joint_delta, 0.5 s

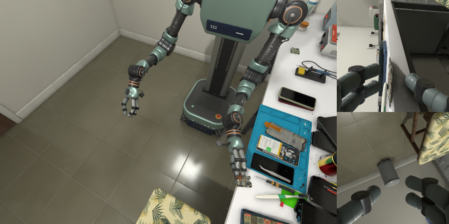R joints 12 20 91 -148 50 101, 663 -317 704, 79 16 -59, 6 94 35, 29, tips 0 -24 145, 12 23 146, -12 23 146. L joints 15 -6 80 -72 -28 66, 713 288 761, 91 41 -11, -10 -4 -99, 30, tips 0 24 145, 12 -23 147, -12 -23 146. Torso joints 538. Camera 982 143 1478, -47 -29 -84, -48 88 -4

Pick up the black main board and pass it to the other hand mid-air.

R499501502501501501501t500500500i500500500m500500500 L500500502504499496490t500496500i500505500m500504500
